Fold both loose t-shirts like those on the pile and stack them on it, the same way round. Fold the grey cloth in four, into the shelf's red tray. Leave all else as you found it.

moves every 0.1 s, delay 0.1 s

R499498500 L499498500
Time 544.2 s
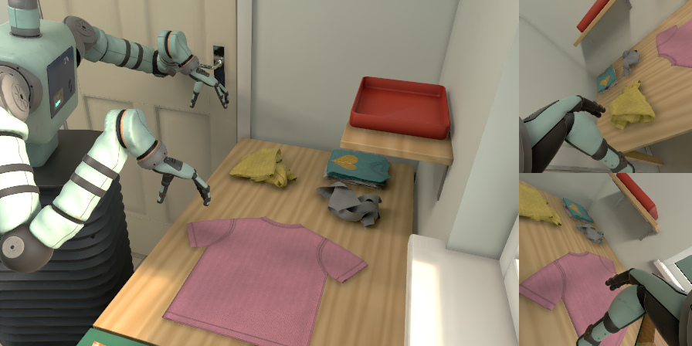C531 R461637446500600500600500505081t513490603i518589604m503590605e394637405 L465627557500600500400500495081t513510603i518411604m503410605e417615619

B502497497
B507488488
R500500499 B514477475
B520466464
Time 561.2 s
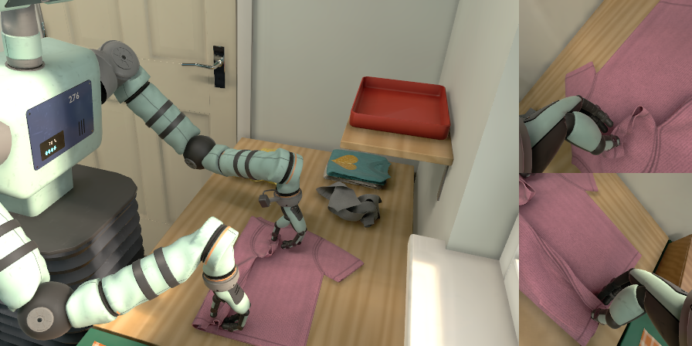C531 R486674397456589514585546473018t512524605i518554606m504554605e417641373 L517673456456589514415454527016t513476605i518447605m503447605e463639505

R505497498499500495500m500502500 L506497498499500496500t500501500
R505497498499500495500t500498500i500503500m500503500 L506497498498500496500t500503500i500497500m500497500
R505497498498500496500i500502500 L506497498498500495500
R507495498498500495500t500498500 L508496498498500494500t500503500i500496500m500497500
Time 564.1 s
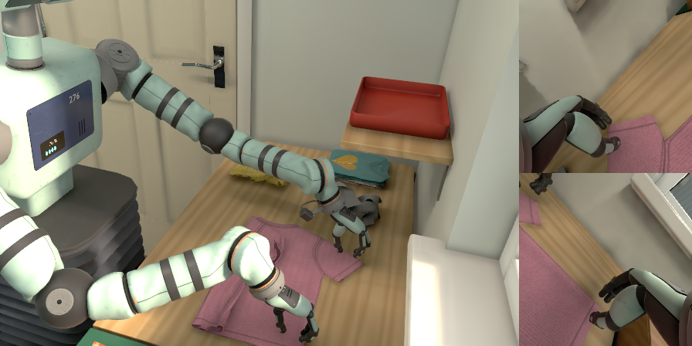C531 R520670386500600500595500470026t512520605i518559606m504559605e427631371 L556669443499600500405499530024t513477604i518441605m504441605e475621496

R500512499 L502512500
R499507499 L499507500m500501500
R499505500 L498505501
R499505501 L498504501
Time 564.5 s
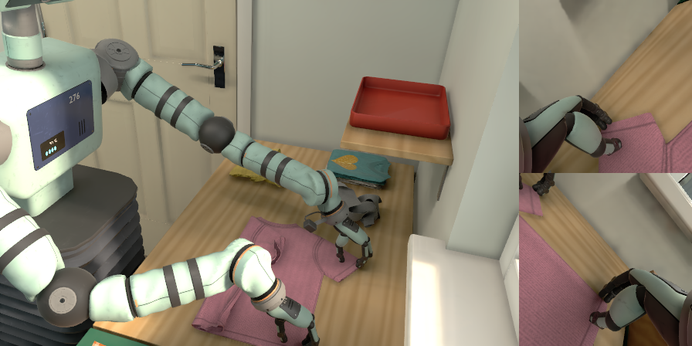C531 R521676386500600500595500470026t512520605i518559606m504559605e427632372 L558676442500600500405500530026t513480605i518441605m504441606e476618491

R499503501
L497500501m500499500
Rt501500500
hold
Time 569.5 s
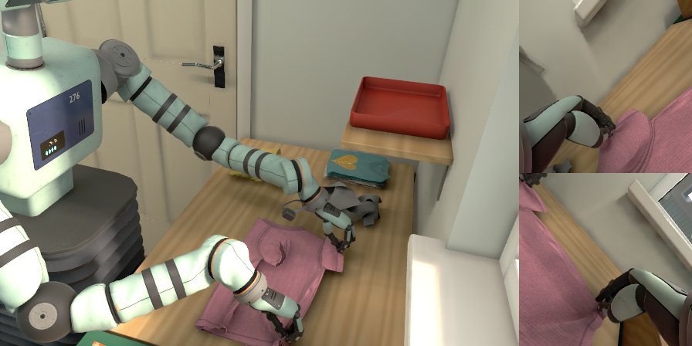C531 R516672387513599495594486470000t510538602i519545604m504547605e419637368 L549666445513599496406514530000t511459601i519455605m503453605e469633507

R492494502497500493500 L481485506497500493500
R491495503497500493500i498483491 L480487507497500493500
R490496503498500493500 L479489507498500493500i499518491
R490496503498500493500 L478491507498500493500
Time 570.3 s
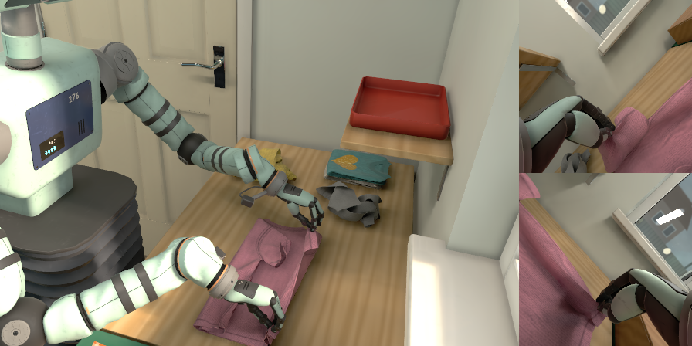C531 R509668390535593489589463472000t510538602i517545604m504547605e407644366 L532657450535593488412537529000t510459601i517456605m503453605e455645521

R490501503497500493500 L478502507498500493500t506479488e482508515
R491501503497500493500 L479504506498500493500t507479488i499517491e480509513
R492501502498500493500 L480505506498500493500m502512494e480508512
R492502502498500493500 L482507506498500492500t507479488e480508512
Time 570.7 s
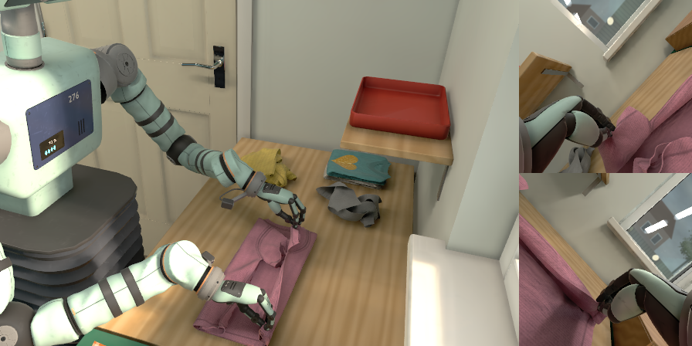C531 R506669391545588485584452473000t510538602i517545604m504547605e401647366 L523658453545588486416547527000t509459601i517458604m502452606e446650528

R492502503497500492500 L483509506497500492500e480507511
R493504502497500492500 L484511505497500493500e480506510
R494504502498500493500 L487511505498500493500
R495504502498500493500 L489512504498500493500
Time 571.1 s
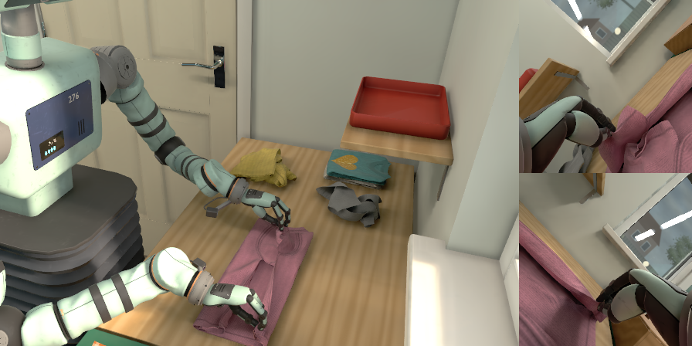C531 R503670392555581482578442475000t510538602i517545604m504547605e396649367 L516662456555582482422558525000t509459601i517459604m502452606e436653533

R496504501497500492500 L490513503497500493500
R496505501497500492500 L493514502497500493500
R497505501498500493500 L495514502498500492500
R498503500498500495500 L496510501498500494500
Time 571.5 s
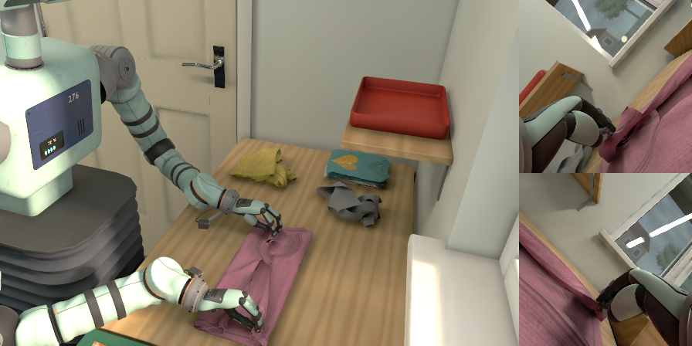C531 R501672392564574479570433478000t510538602i517545604m504547605e392651368 L512668457564574479429567523000t509459601i517459604m502452606e428655534

R499500500 L498504500
R499499500
hold
hold
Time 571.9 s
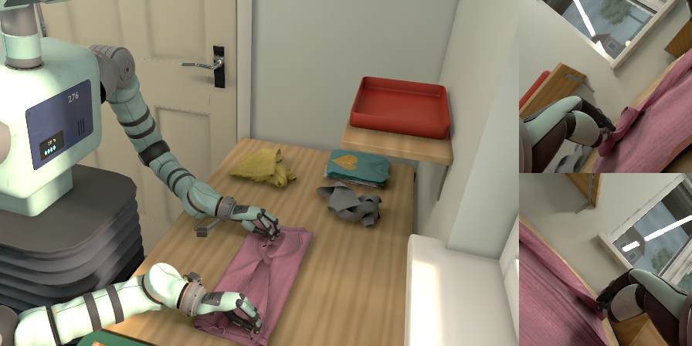C531 R501674392567571478567429479000t510538602i517545604m504547605e391652369 L511671457567571478433571522000t509459601i517459604m502452606e425656534

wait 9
R498498501 L498498501
R497497501t506518491i499486493m500493496 L497497501t506484491i499511494m502510495
R497496501t504505498i500496498m500498499 L497496501t504498499i500501499m502503498
R497496501t503494502i499504501m500502500 L497496501t504508502i500495501m502500499
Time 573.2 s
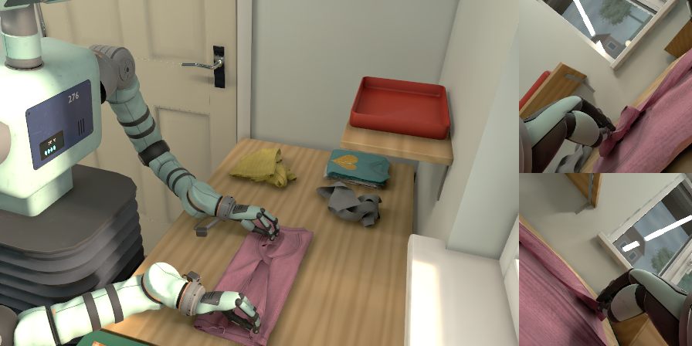C531 R501673392567571478567429479000t510537602i518545604m503547605e391652369 L511671457567571478433571521000t509459601i517459604m502453605e425656534

R497497501t502487502i497510501m500507500 L497497501t503516504i500488502m502495500
R497497501t503489503i498506501m500504501 L496497501t504514504i500491502m501499500
R494495502501500501500t501489501i499508500m500507500 L493495502501500501500t504516502i500489501m500494500
R490493503501500503500t500496500i500503500m500502500e496499495 L490494503501500503500t501504500i500498500m500499500e499498506
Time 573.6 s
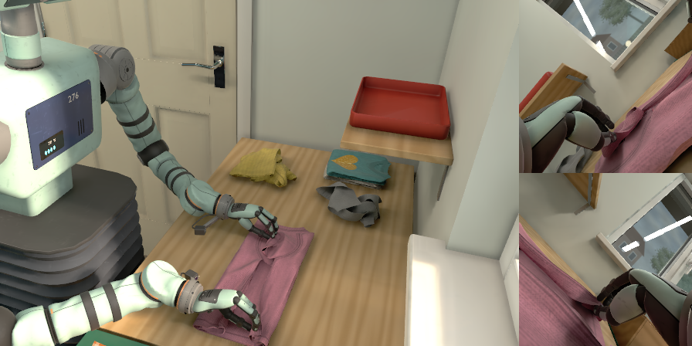C531 R500672393567571478567429479011t513528604i518551605m503552605e390652369 L510670458567571478433571521008t512471604i518450605m504449605e424656535

R489492503501500503500t500496500i500504500m500504500 L489494504501500503500t500505500i500495500m500494500e499498507
R490491503501499503500t500499500m500502500 L489492503501501503500t499499500i500500499m500498500
R491487502501496506500t500498500i500503500m500503500 L492488500502503505500t499502500i500497500m500496500
R492483500502494508500t500498500m500502500 L494485498504506508500t500501500i500499500m500499500
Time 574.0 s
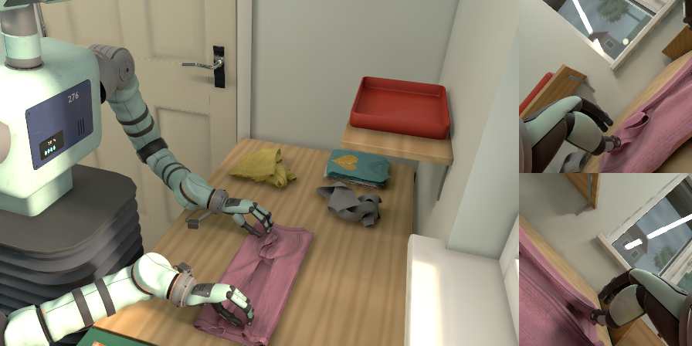C531 R495670394564574480571433478020t513523604i517556605m503556605e388652367 L505667459564574479430567523019t513477605i518445605m504445605e423655538

R492482499502492509500m500502500 L495484496505508509500t500503500i500497500m500497500
R491482499502491509500t500498500i500502500m500502500 L495484496504509508500t500501500m500499500
R491481499502492509500t500498500 L495483497504509508500t500502500i500497500m500498500
R492481500502492510500t500498500m500502500 L495483497504508509500
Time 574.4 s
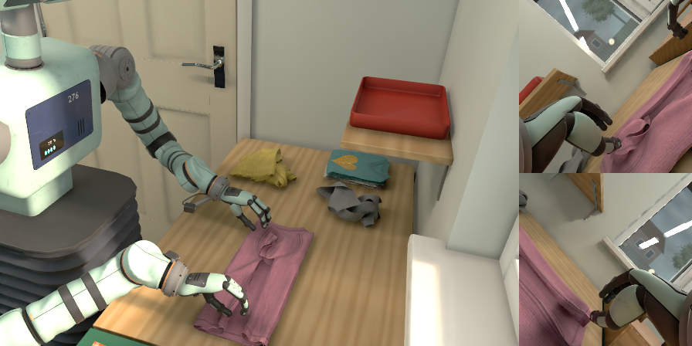C531 R492663394555583489581444485024t513521604i517558605m503558605e388647359 L503662457552583477425556535023t513479605i518443605m504443605e430652541

R492482500502491510500e509479477 L495483496504508509500t500502500m500498500
R492483499502492509500e508479478 L495484496504508508500i500499500
R494489500501495505500e505487487 L496490498502505505500
hold
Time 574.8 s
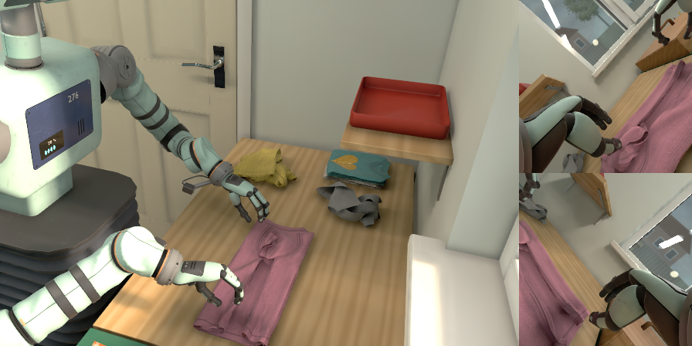C531 R488656394544590497590456495027t513520604i517559605m503560605e391639349 L500655456538590477424544548026t513480605i518441605m504441605e440647543

R499498501
L499498500500500500500
hold
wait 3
R496498501498494502500 L501498490503507501500
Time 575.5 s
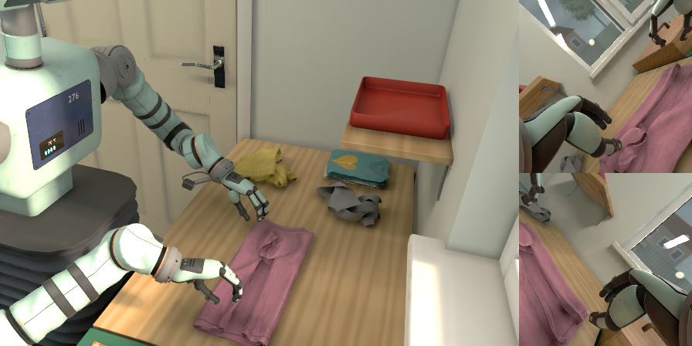C531 R487655394543590498590457496027t513520604i517559605m503560605e391638348 L500654455536591477424542549027t513480605i518440605m504441606e441647543

R494498502496487504500 L503497480505513501500
R494499502496485505500 L505496477506515501500
R493499502496485505500 L504496477506515501500e533480492
R492498502496485504500 L503495478506515501500
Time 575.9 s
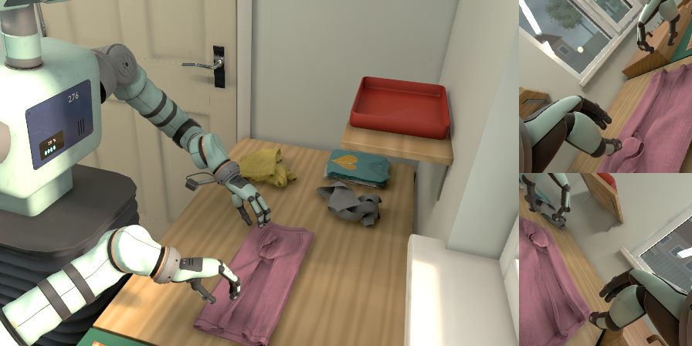C531 R486655395538592500592462512027t513520604i517559605m503560605e392631343 L501654448531592478432538563027t513480605i518440605m504441606e451642541

R492498503496484504500 L503495478506516501500
R493498502496484504500 L504496477506516501500
R493498502496485505500 L504496477505515501500
R493498503496485505500 L504495477505515501500
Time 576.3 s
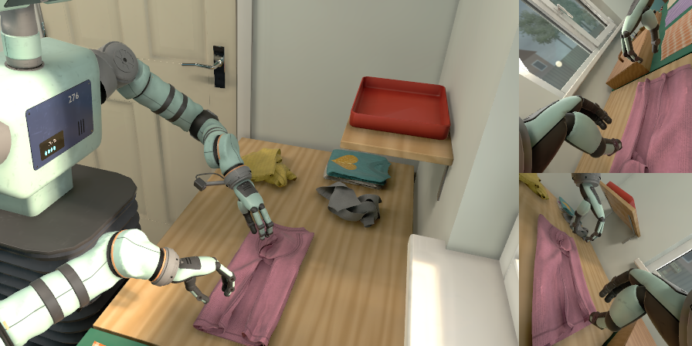C531 R482655396533595502588469536027t513520604i517559605m503560605e393621335 L503653438525595481449530581027t513480605i518440605m504441606e464633536

R493498503496485505500 L503495477506515501500
R493498503496485504500 L503495478506515501500
R493498503495485504500 L503495478506515501500
R493498502495485505500 L503496477506515501500
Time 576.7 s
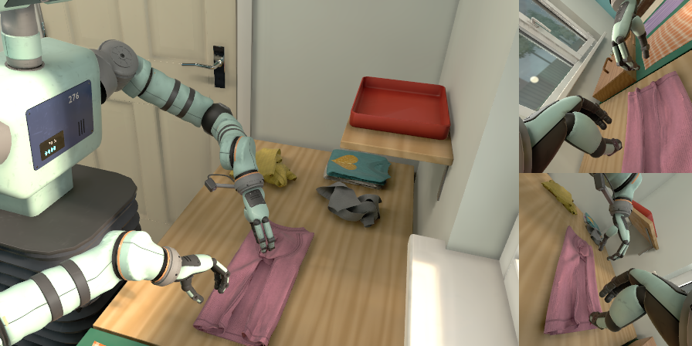C531 R479655397526597502579478557027t513520604i517559605m503560605e397610331 L505652427519597484469521593027t513480605i518440605m504441606e474624527

R494499503496485505500 L503497476505515501500
R496503503496485504500 L501503472505515500500
R498507503495485504500 L498511467506515499500
R499509503495485503500 L496514465506515499500
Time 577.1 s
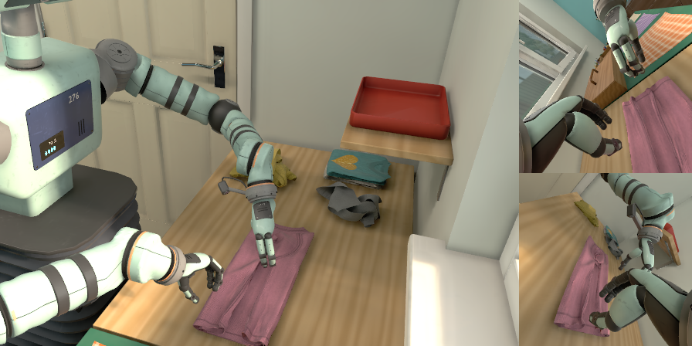C531 R477656397519598500565487575027t513520604i517559605m503560605e402601330 L507652416515598489492512599027t513480605i518440605m504441606e480617514

R499509504495485503500 L496515464505515500500
R499509504495485504500 L496515464505514499500
R499510504495486503500t500499500i500501500 L496514467505513499500t500501500m500499500
R499513503497491502500 L495516476503508499500
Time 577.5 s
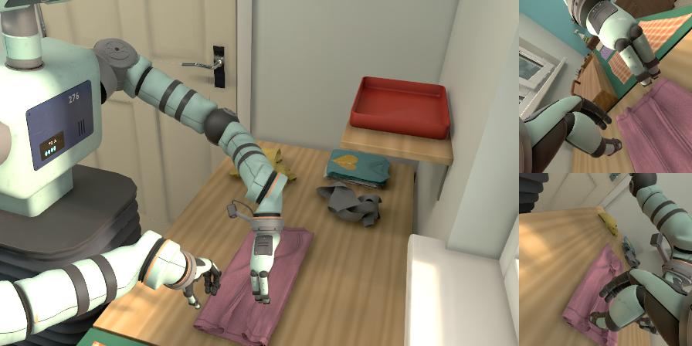C531 R477661398514599496546497589027t513520604i517559605m503560605e408600333 L506660400513599495515503599027t513480605i518440605m504441606e478614492

R499516502499497501500m500501500 L494517486501503499500i500499500
R500518502t500499500i500501500 L495517491t500501500
R500516502 L496516492
R499509501 L497509496
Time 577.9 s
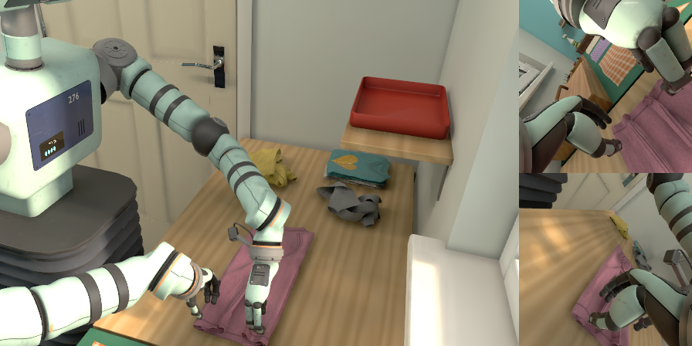C531 R477668399513599495538500592029t513519604i517560605m503561605e410604335 L504668391513599497523500597029t513481605i518440605m504440606e472614479

hold
hold
L499498502
hold
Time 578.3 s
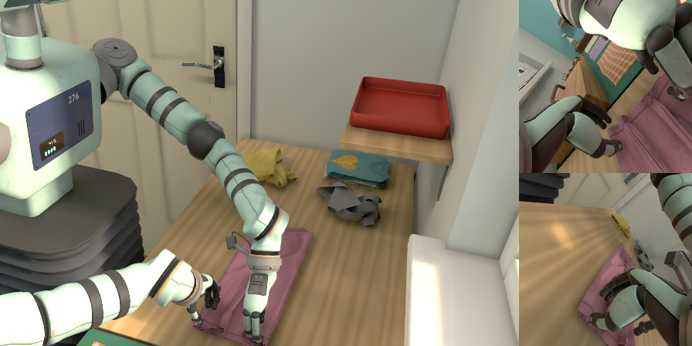C531 R477671399513599495539500592030t512518604i517561605m503561605e410606335 L504671390514599497522500597029t512482605i518440605m504440606e471615476

hold
R500498502
hold
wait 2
R499506499502500499500t500498500i500502500m500502500 L500505500503500499500t500502500i500498500m500498500
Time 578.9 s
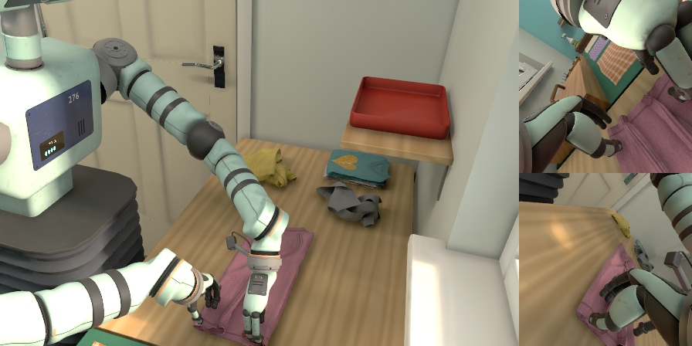C531 R477671399513599495539500592030t512518604i517561605m503561605e410606336 L504671389514599497522500597029t512482605i518440605m504440606e471615476

R498512496505500498500 L500512498505500499500
R498511497 L499510499
R498507499501500499500 L498506501501500499500
R499505502 L499504502
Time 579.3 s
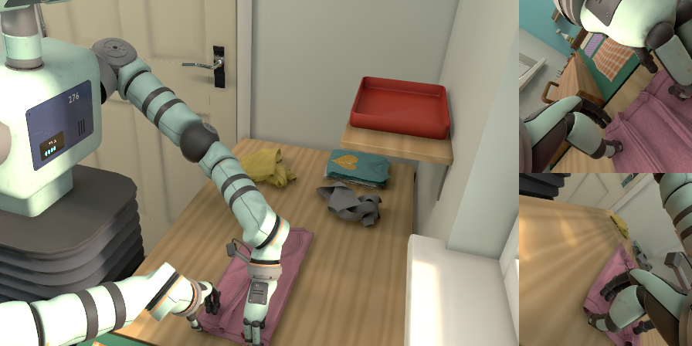C531 R477675398514599499539495592033t512517604i517562605m503563605e408609336 L504675389514599502522495597033t512483605i518438605m503438606e468614471

R499504502 L499503502
R499502501 L498501502
hold
Ri501501500
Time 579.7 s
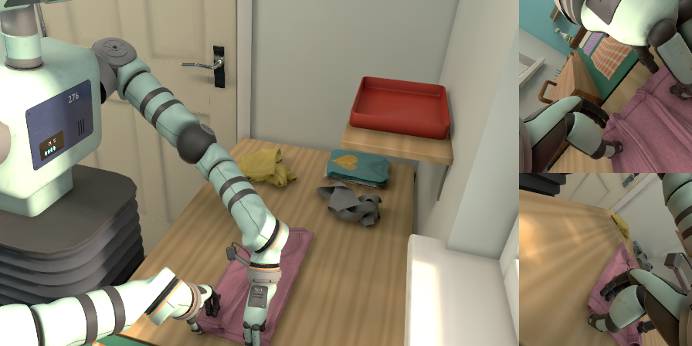C531 R477677398515599500538494592033t512517604i517562605m503563605e407610336 L504677389515599502522495597033t512483605i518438605m503438606e466614469

Lt501501499i500499500
Rt500501500i501498500m500498500 Lt501499500i500501501m500502500
Rt501506500i500497500 L500500503t501498500
R500501502t501514497i500492499m500496499 L500500504t501494499i500502499m500502499
R500501503t502524493i500485497m501493498 Lt502484496i500509497m500505498
Rt503527489i500481494m501490497 L500501504t502475492i500517495m500509497
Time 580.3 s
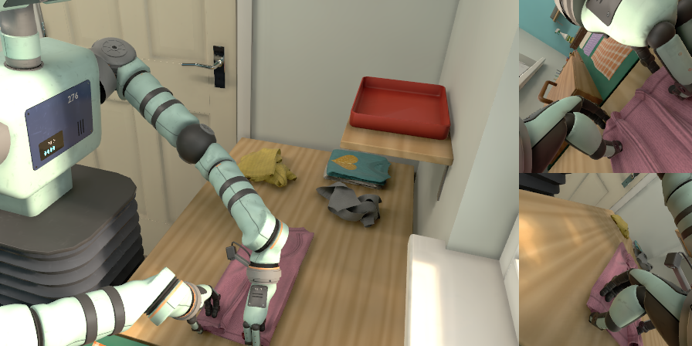C531 R477677398515599500539494592027t513521604i517561605m503561605e407610336 L504677389515599502522495597031t512482604i517438606m504440605e467614469

R499500502t502521491i499483494m500491497e504498501 L500500504t503473490i500518495m500510497
R499500503t502513495i499488496m500493499 L500499504t502479492i500513496m500508498
R500499503m500494499 L499498504t501491498i499507499m500504500
R500499503t502513494i500487496m500494499 Lt501490497i499509498m500504500
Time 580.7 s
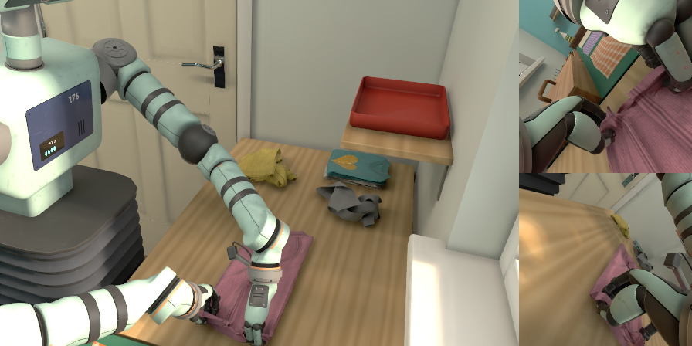C531 R477677399515599500539494592002t514537600i517551603m504553603e408610336 L504677390515599502522495597003t514465600i518449603m503448603e467614470

R500500503t502515493i500486495m500493498 L500499504t502486494i499513496m500507499
R500500503t502516493i500485495m500492498 L500499504t503482491i500516494m500509497
R500500503t502517492i500484494m500492497 L500499504
R500500504t502518492m501491497 L500499504t503481491m501508497
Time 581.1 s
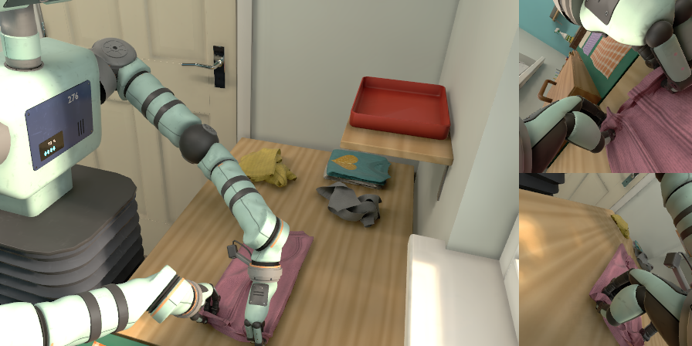C531 R477677399515599500539494592002t514537601i517550604m503552604e409610336 L504677390515599502522495597002t513465601i518450604m503450604e468615472

Rt502519491i498483493 Lt502480490i497516493m501508497
R500501503t502520490m501491496 L500500504t502479490m501508497
R500501503m500490496 L500500504i498517493m500509497
Ri502482492 L500499504
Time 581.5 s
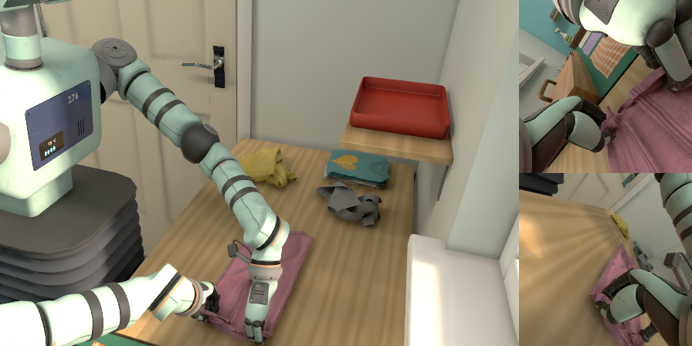C531 R477677400515599500538494592001t513536601i514550604m504550604e409610337 L505677391515599502522495597001t513464602i516450604m504451604e468615473

R500500502t504521489 Lt503479489m500509496
Lt502477489i496517493m501510496
Lt502477488
L499499502t502476488
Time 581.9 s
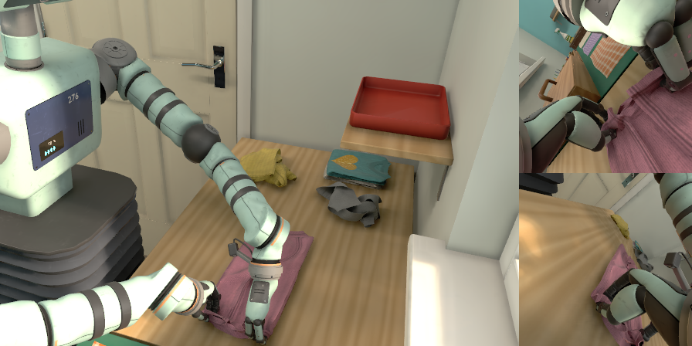C531 R478677401515599500538494592001t512536601i514550604m504550604e410610337 L505677392515599502522495597001t515466602i524453604m503451605e469616473

R500496503 L500495503t503475487m500511495
R500491505 L501490505
R501487505t503519491i503484493m500492496 L501487506t503477489i492511495m500510495
R501486505t502512496i503489496m500495498 L500486505t502484494i493507498m500507497
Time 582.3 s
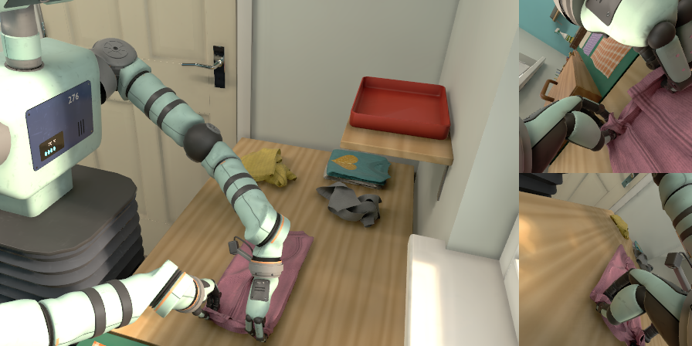C531 R478676401515599500538495592001t512536601i514550604m504550605e410609337 L505675392515599502522494597000t513465603i524456603m503452605e470615475

R500486506t502506498i503492498m500497499 L499486505t502490496i495505498m500505498
R500488505t501507498m501496499 L499487505i499507497
R500492503i501491497 L500492504t503489496i499508497m501506498
L499496502
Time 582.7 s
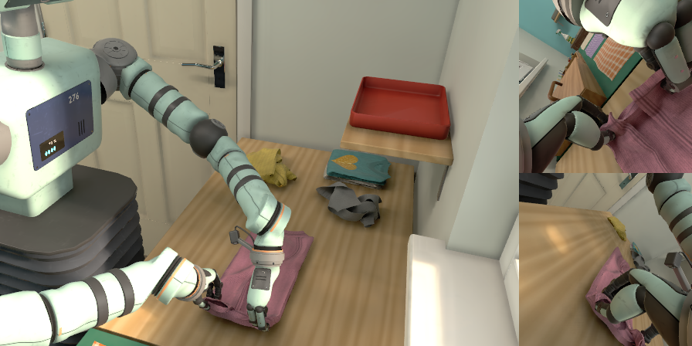C531 R478670403515599499538495592002t514536602i517550605m503550605e411607337 L506670394515599502522494597000t511465603i519453605m503452605e473615479

hold
hold
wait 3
L500499502
hold
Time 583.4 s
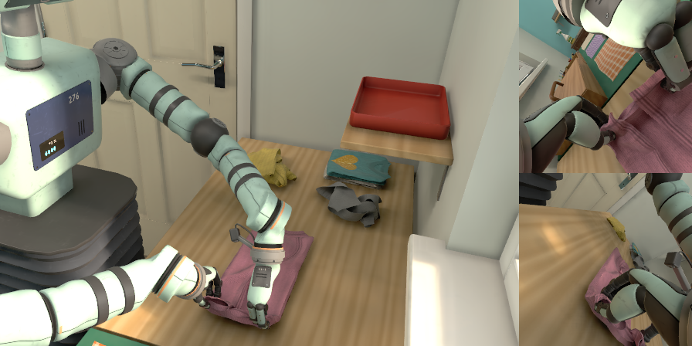C531 R479670403515599500538495592002t514535603i518549605m504550605e411606336 L506670394515599502522495597000t511466603i519454605m503452605e473615479

hold
hold
R501487507498500500500 L500487507498500500500
R502477512497500500500 L503476512496500500500
R504474515496500499500 L505473515495501500500t503487495i498508496
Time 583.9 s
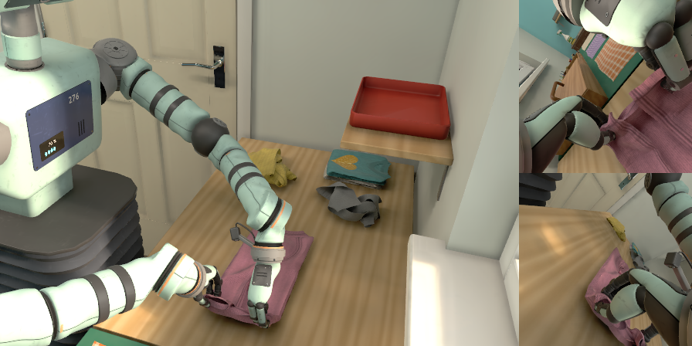C531 R479668404515599499538495592002t514535603i518549605m504550605e412605337 L506668395515599501522496597000t511466603i519454605m503452605e474615481

R505475517496500499500 L505475517494501500500t503484494i498510496m501507497
R505477518497500500500t500509497 L505477518494501500500t504481492i498512495m501508496e510496524
R506479519497500500500 L506478520495501500500t505479490i499514494m501509496e509496524
R507480522497500500500m500495498 L507480522495500500500t505476488i499517492m500511495
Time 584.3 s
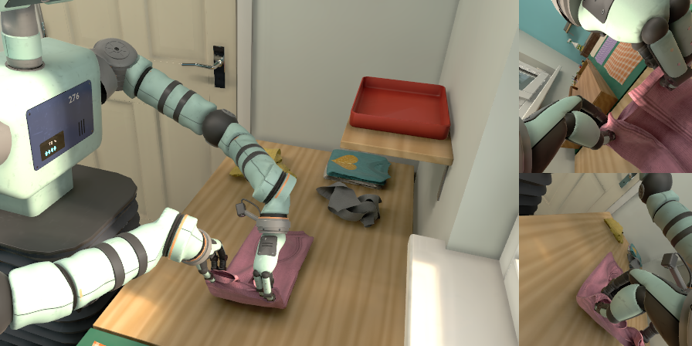C531 R481657411516599493539500592002t514535603i518549605m504550605e419599339 L508657402516598492523504597000t511465603i517453605m504452606e479614493

R507482523497500500500i499491497 L508483524495500500500t506473486i499518491
R508484525497500499500 L509483525495501501500m500512494
R509485527496500499500 L509486526495501501500i498518491
R509487527496500499500 L509488526495501500500t505473485
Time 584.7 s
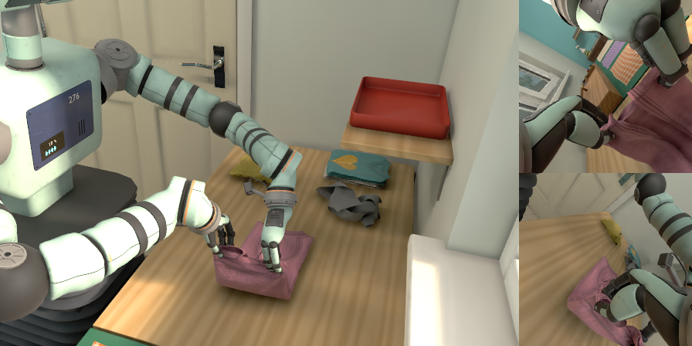C531 R485650420516598488539504592002t514535603i517549605m504549605e428595345 L512649411515598485524511596000t511465604i519454605m502452606e481614505

R509490528497500499500 L510490527495501500500i498519491
R509492528497500500500 L510492528495500500500
R509494528497500500500t501511496i500490497m500495498 L509494528495500500500
R509496529497499499500t501514494i500488495m500494497 L510496528495501500500m503512494
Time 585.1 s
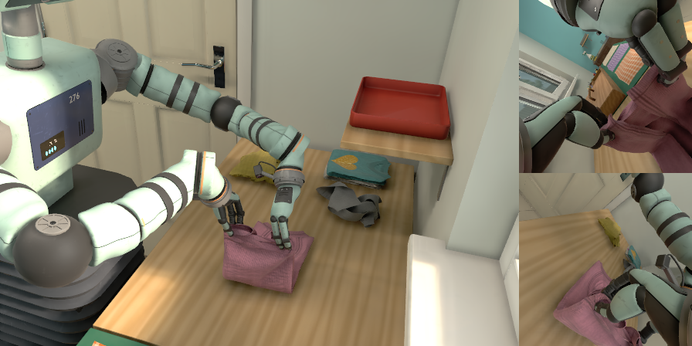C531 R489646433517597483539510592002t514535603i517549605m504549605e438592356 L517645423516596477525519595000t510465603i517454605m501453605e480615517

R509497529497499499500t501517492i499486494m500493497 L510498528495501500500
R509500528497500499500t502520490i499484493m500491496 L510500528495500500500
R509502527497500499500t502523488i499483492 L510502527495500500500i499519490
R509503526497500499500t503525486i499481491m500490495 L509504526495500500500t504479490i499515493m499510495
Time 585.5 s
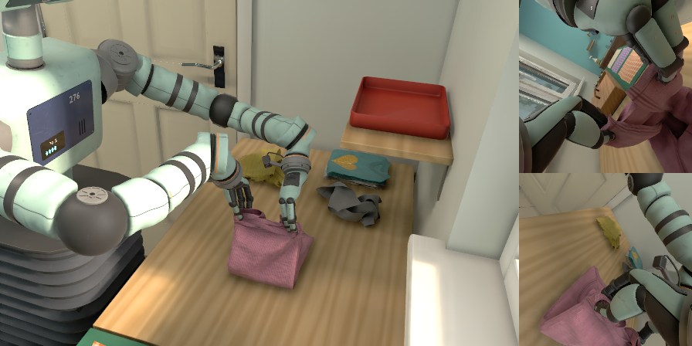C531 R494645445517596478538514591001t514535603i517549605m504549605e445591369 L522645436515594469526526593000t511465604i517454605m505452606e478617527

R508506526497500499500 L509506525495500500500t503486495i499510496m498508497
R508508525497500499500m501489495 L508509524495500500500t503488495i499509496m498507497
R508510523497499499500t502525486 L508510523496500500500
R507512521497499499500 L507512521496500500500t503487495
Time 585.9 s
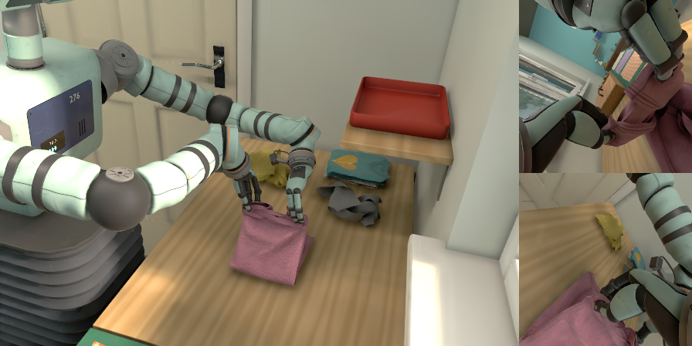C531 R498648457518595473538519590001t514535603i519548605m503549605e450592383 L526648447515591461526534590000t511466604i518454605m503452606e474621533

R506513520497500499500i498480491 L507513520495500500500i499509497
R506514518497500499500t502526486 L506514518495501500500
R505515516497499499500 L505516516495501500500
R504517514497499499500 L504517513495500500500
